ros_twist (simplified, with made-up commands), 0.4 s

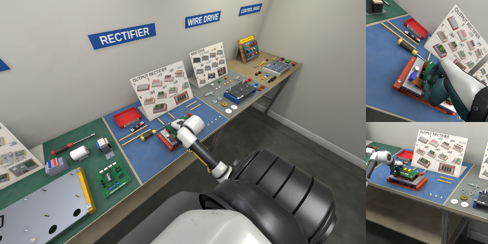R 426 -314 80, 8 -1 -100, 100 -3 8, 1, tips 18 35 106, 19 57 108, 7 44 66, -10 40 59, -21 40 53. Base. Head -39 48. Camera 51 -55 698, 52 -42 -75, -63 -77 0

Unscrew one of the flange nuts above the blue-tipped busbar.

twist: {linear: {x: 0.003, y: 0.006, z: 0.001}, angular: {x: 0.00, y: 0.02, z: 1.65}}
gripper: {position: 0.000}
thumb: {thumb_x: 0.002, thumb_y: 0.011, thumb_z: -0.006}
index: {index_x: 0.003, index_y: -0.011, index_z: -0.006}
middle: {middle_x: 0.000, middle_y: 0.003, middle_z: -0.005}
ring: {ring_x: 0.000, ring_y: 0.000, ring_z: 0.000}
little: {little_x: -0.002, little_y: 0.005, little_z: -0.005}
cmd_vel: {linear: {x: 0.000, y: 0.000}, angular: {z: 0.000}}
head: {pan: 0.00, tilt: 0.00}
